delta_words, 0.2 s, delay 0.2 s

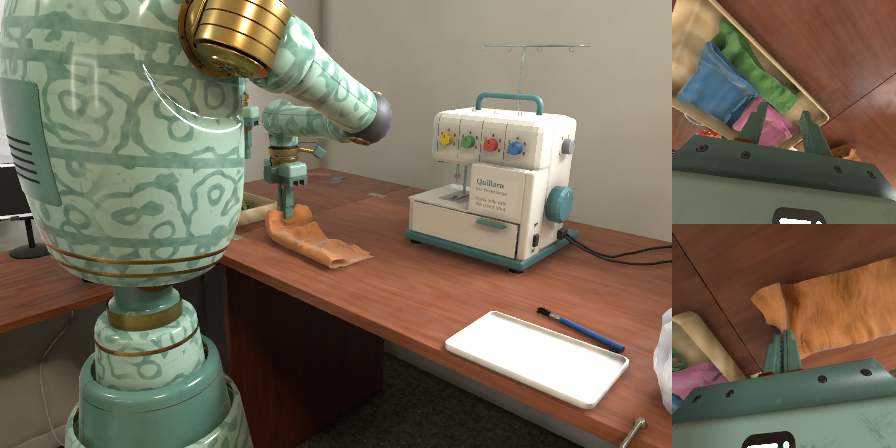R -112 362 1206, 2 100 1, 61 0 -79, 2. L -256 266 1418, -1 100 -1, 97 1 -25, 46. Base. Camera 416, 0 31 95, 100 0 0

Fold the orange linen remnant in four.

R right 15 up 29 near 19 tipaway 0 open 2 L right 0
